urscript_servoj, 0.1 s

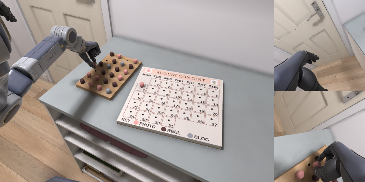R joints -59 36 68 78 -35 -53 -24, 572 -117 821, 6 -29 -96, 98 22 0, 5, tips 15 32 124, 16 60 125, 7 44 67, -9 40 59, -21 39 54. L joints 4 31 -2 108 2 -103 -1, 514 208 1006, 0 0 -100, -100 0 0, 96, tips 15 12 123, 21 -106 124, 4 -106 125, -13 -107 122, -28 -104 102. Torso joints 619. Base. Camera -80 -486 1353, 69 18 -70, 23 -97 -3
servoj([-1.0261, 0.6301, 1.1821, 1.3608, -0.6097, -0.9166, -0.4195]) # right
rq_move(241) # right
set_thumb([0.015, 0.032, 0.124]) # right
set_index([0.016, 0.060, 0.125]) # right
set_middle([0.007, 0.044, 0.067]) # right
set_ring([-0.009, 0.040, 0.059]) # right
set_little([-0.021, 0.039, 0.054]) # right
servoj([0.0659, 0.5486, -0.0325, 1.8886, 0.0378, -1.7908, -0.0116]) # left
rq_move(0) # left
set_thumb([0.015, 0.012, 0.123]) # left
set_index([0.021, -0.106, 0.124]) # left
set_middle([0.004, -0.106, 0.125]) # left
set_ring([-0.013, -0.107, 0.122]) # left
set_little([-0.028, -0.104, 0.102]) # left
set_torso([0.619])
set_base([0.000, 0.000, 0.0000])

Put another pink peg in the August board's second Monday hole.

servoj([-1.0246, 0.5901, 1.1851, 1.4705, -0.5151, -0.9921, -0.5187]) # right
rq_move(255) # right
set_thumb([0.017, 0.048, 0.118]) # right
set_index([0.018, 0.044, 0.120]) # right
set_middle([0.007, 0.044, 0.065]) # right
set_ring([-0.010, 0.041, 0.057]) # right
set_little([-0.021, 0.040, 0.052]) # right
